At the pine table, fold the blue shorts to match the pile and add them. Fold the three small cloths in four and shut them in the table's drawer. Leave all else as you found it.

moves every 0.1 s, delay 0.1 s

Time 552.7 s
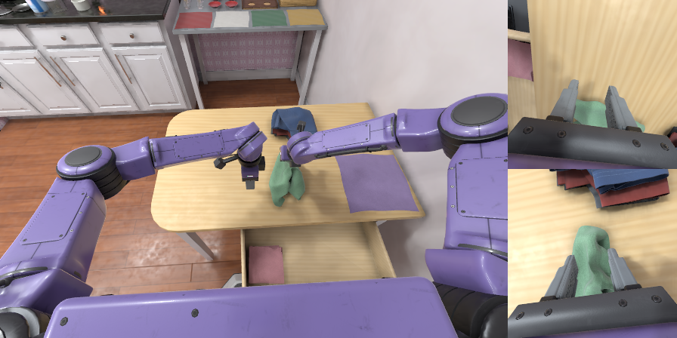C558 R534667367498588547600501503047e591565308 L498661336500600500494500600043e423591302 E497558

R513484488483514503500e508489495
R514484485481515504496
R516486483481515504500
R516487481481515504500
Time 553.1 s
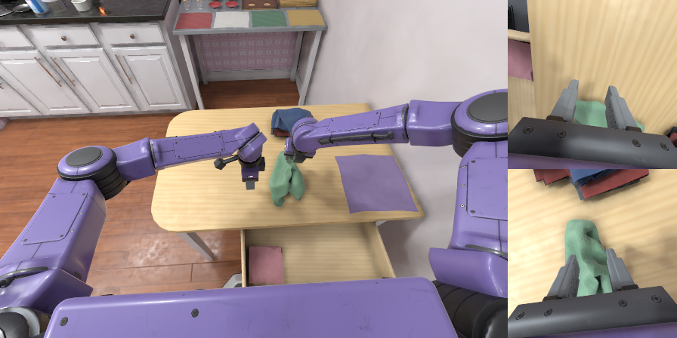C558 R539663363501595531599503488043e593562306 L498662337500600500494500600043e423592302 E497558

R516490479481515503500
R517492477481515503496
R517494476483516503500
R518496476486518503497
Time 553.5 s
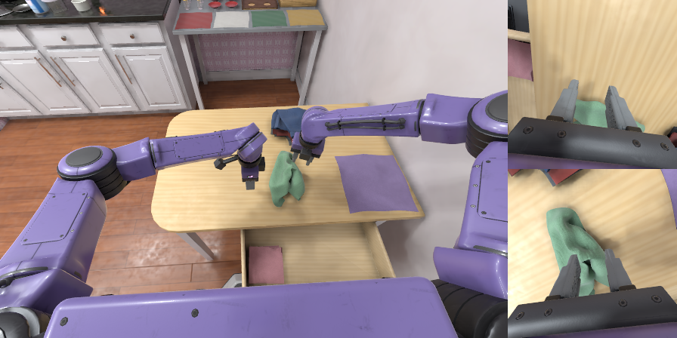C558 R544660357501599511596502471039e597560304 L498662336500600500494500600043e423592302 E497558

R519499474491520502500
R521500472495522501500e521494485
R522501468498523500500
R523501464499524500495
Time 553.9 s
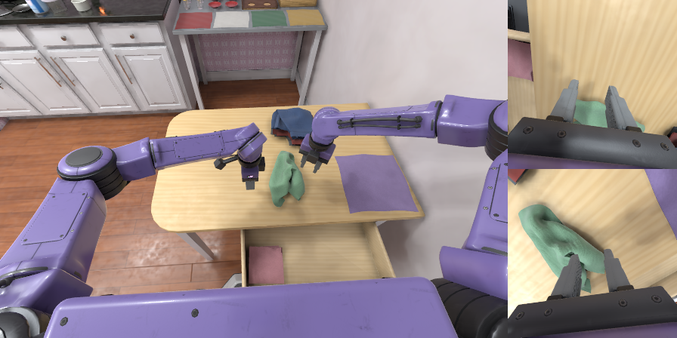C558 R550659349500600501587501450036e602559301 L498662336500600500494500600043e423592302 E497558

R524502461500524500500
R525502459500524500500
R521503463500521500500e525495475
R517503469499516500500e519498480
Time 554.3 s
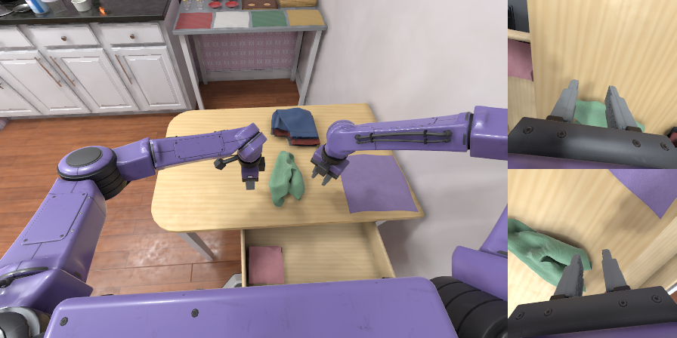C558 R558660337499600501571501429031e610556294 L498662336500600500494500600043e423592302 E497558

R510502480499510500500e513502487
hold
hold
hold
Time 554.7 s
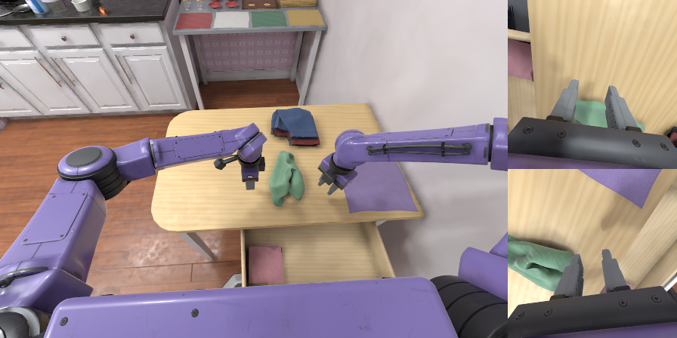C558 R562660330499600500562501422031e615556288 L498662337500600500494500600043e423592302 E497558

hold
L508501496500500500497
L518503492500500500495
L532506486
L541508483500500500497
